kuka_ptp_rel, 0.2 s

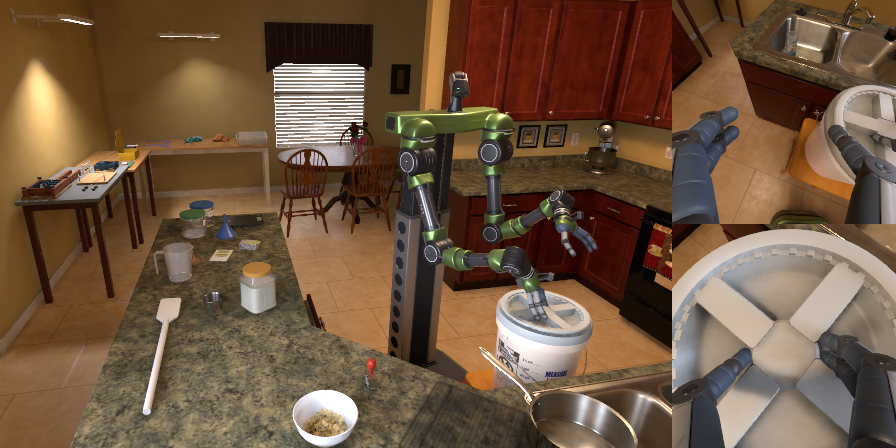R joints -6 19 92 48 -98 68, 637 -54 1017, 45 24 -86, 49 -87 1, 72, tips 0 -43 145, 12 46 146, -12 46 146. L joints 15 2 133 51 -93 80, 562 230 1163, 77 0 -64, 0 -100 0, 99, tips 0 59 146, 12 -58 147, -12 -58 147. Torso joints 720. Base. Camera 1522 -1389 1859, -82 45 -35, 48 88 1

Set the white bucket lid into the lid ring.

R: PTP_REL {A1 -3.29, A2 -3.08, A3 4.12, A4 -7.07, A5 10.35, A6 12.70}
R: GRIP(57.5)
L: GRIP(100.3)
